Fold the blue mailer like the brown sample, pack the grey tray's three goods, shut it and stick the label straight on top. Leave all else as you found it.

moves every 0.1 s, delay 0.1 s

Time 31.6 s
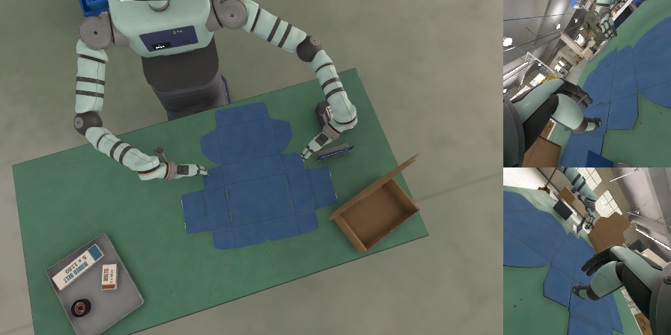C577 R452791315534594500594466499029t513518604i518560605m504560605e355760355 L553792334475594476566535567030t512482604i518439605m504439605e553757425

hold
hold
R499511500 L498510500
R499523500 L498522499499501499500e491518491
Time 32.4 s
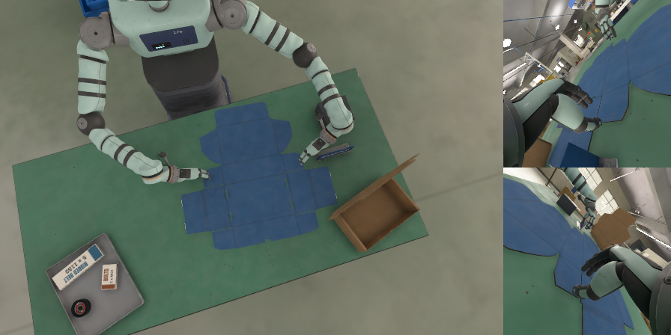C577 R452804314534594500594466499029t513518604i518560605m504560605e358768357 L552805332476594475567535566030t512482604i518439605m504439605e549765422

R500512501 L497511501
R501507501 L498507501
R500503501 L498502501
hold
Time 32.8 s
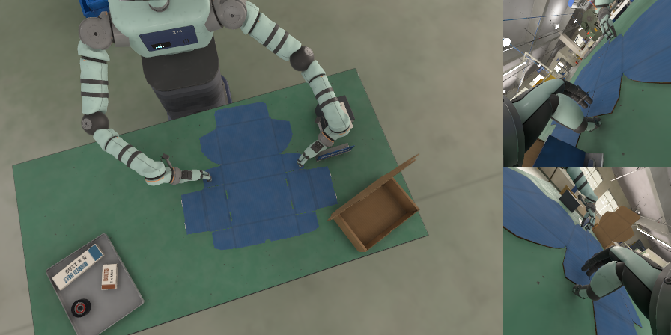C577 R452809315534594499594466499029t513519604i518560605m504560605e359770358 L552809333476594475566535566029t512481604i518439605m504439605e548766421

hold
Rt501498501 Lt502502501
R501502501500501499500t501497501
R504500501500502499500 L495500499500498500500
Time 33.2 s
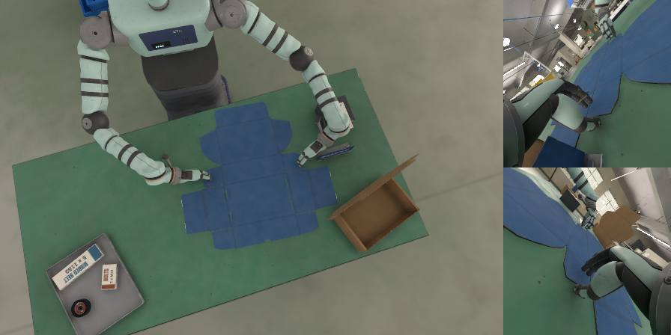C577 R452809315534594499594466498028t512520604i518560605m504560605e359770358 L552809333476594475567534566029t512481604i518439605m504439605e547766421

R507499502500503499500t501497501 L492499498500496500500t502503501
R509500503t501497501 L491499498
R508500503500501500500 L491499499
R505500502 L493500500
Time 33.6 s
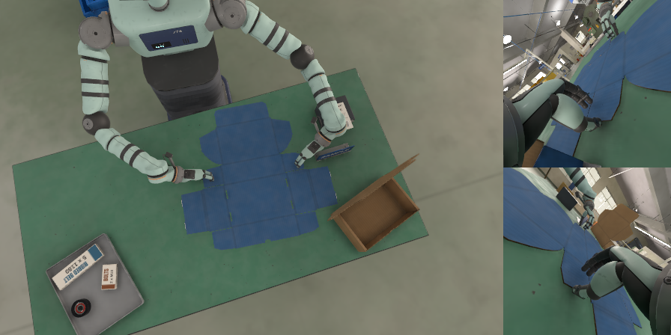C577 R456808315534594498594466496031t512517605i518560605m504560605e360770358 L549808332477594475564534569031t512483605i518439605m504439605e548767423

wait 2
Rt501501500 Lt504500500
Rt501502500 L498500500t504499500
R501499501 L497498500
R501496501t502503499 L497495500t505499500
R501493501 L497492501t505498500
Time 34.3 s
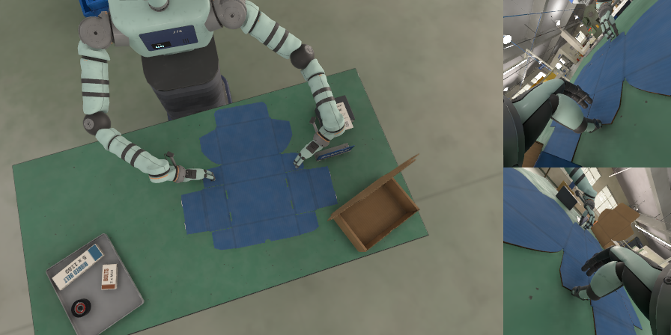C577 R456808315534594498594466496032t512515605i518560605m504560605e361770358 L548808332477594475564534569032t511484605i518439605m504439605e548767424

R500491502 L497490501t504497500
R500492503t501505499 Lt503496500
Rt501506499 Lt503495499
Rt501507499 Lt502494499
